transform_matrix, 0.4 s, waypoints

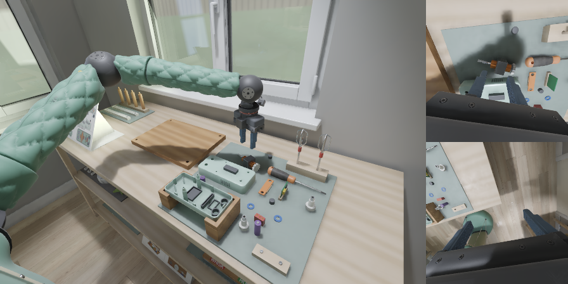R 564 -478 317, 0 0 -100, 0 -100 0, 110. L 818 32 118, 0 1 -100, -23 -97 -1, 43. Base. Camera 263 -336 553, 60 59 -54, 67 -74 -7
right matrix: 1.000 0.000 -0.002 0.564 0.000 -1.000 0.002 -0.478 -0.002 -0.002 -1.000 0.317; gripper: 0.110
left matrix: 0.974 -0.227 0.003 0.818 -0.227 -0.974 0.006 0.032 0.002 -0.006 -1.000 0.118; gripper: 0.043
base: 0.000 0.000 0.000

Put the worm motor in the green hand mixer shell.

right matrix: 1.000 0.000 -0.002 0.564 0.000 -1.000 0.003 -0.478 -0.002 -0.003 -1.000 0.317
left matrix: 0.970 -0.243 -0.002 0.816 -0.243 -0.970 0.007 0.024 -0.003 -0.006 -1.000 0.078
